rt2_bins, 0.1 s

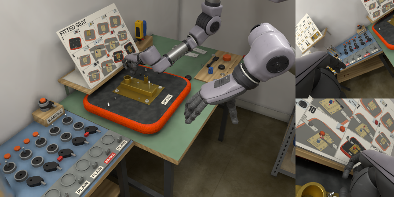R 397 -426 103, 13 -28 -95, 15 -94 30, 9, tips 16 30 109, 22 64 110, 5 43 74, -11 40 66, -27 38 60. L 475 325 399, 6 6 -100, -74 67 0, 96, tips 15 12 123, 26 -105 124, 5 -106 125, -16 -106 122, -40 -102 103. Base. Camera 863 733 893, -35 -70 -62, -89 46 -3

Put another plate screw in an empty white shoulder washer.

0 129 128 124 128 128 128 230 128 128 128 128 128 128 128 128 128 128 128 128 128 128 128 128 128 128 128 128 128 0 128 128 128 128 128 128 128 128 128 128 128 128 128 128 128 128 128 128
